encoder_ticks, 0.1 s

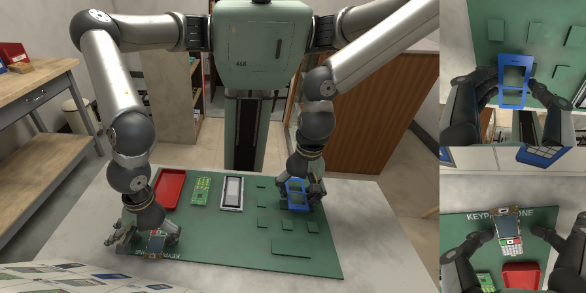R joints 105 30 -126 76 -64 19 -130, 624 -266 13, 0 1 -100, -6 -100 -1, 59, tips 0 -40 132, 23 103 129, 0 37 136, -23 103 129. L joints 118 18 -128 111 -56 14 -96, 483 109 44, 0 3 -100, -7 -100 -3, 50, tips 0 35 145, 23 -32 147, 0 -32 147, -23 -32 147. Torso joints 710. Base. Camera 917 -85 543, -79 -4 -62, -5 100 0
3237,2390,611,2918,1318,2263,573,59,0,-40,132,23,103,129,0,37,136,-23,103,129,3386,2258,587,3307,1408,2212,953,50,0,35,145,23,-32,147,0,-32,147,-23,-32,147,710,0,0,2048

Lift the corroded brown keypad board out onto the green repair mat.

3240,2390,611,2913,1314,2270,567,62,0,-35,130,23,103,129,0,41,136,-23,102,129,3387,2259,587,3309,1407,2212,954,34,0,28,144,23,-28,146,0,-28,146,-23,-28,146,710,0,0,2048
